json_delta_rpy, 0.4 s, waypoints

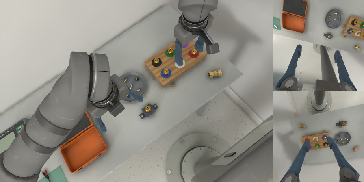R 404 -94 1067, 0 0 -100, 3 100 0, 68. L 363 202 1113, 0 0 -100, 7 -100 0, 124. Camera 164 177 1665, 37 -8 -92, -57 -81 -15

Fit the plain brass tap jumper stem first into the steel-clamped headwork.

{"right": {"position": {"x": 6.6, "y": 41.9, "z": -179.6}, "rotation": {"roll": 0.5, "pitch": -0.4, "yaw": -10.8}, "grip": 0.34}, "left": {"position": {"x": 0.0, "y": -0.1, "z": 0.0}}}
